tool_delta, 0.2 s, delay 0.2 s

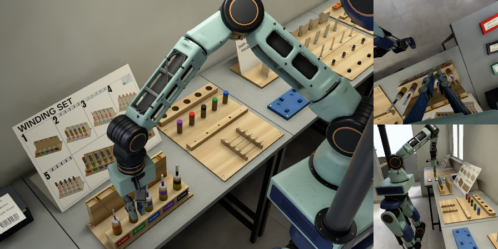R -122 892 596, -1 100 0, -83 -1 -56, 12. Base. Camera 1049, 1 70 72, 100 -1 0

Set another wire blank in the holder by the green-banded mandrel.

R505413513501500533500 B500500500
